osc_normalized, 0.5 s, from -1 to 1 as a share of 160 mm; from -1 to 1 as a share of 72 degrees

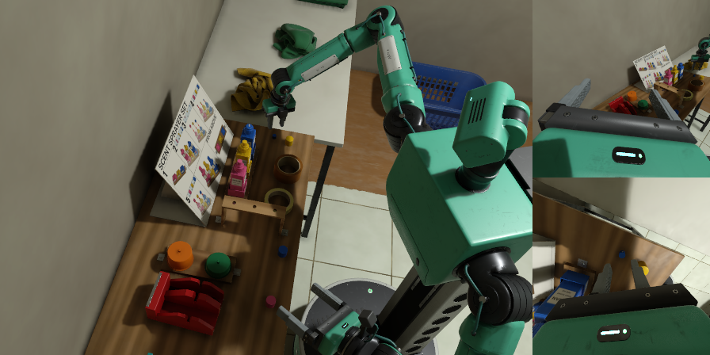R 282 -674 76, 0 0 -100, -99 -13 0, 36. L 497 152 444, 52 -85 -13, -82 -44 -38, 110. Camera 766 530 1426, -23 -57 -79, -96 25 9

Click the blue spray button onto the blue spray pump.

[-0.010, -0.008, -0.166, 0.005, 0.002, -0.283, 0.34, 0.000, 0.000, 0.000, 0.000, 0.000, 0.000, -1.00]
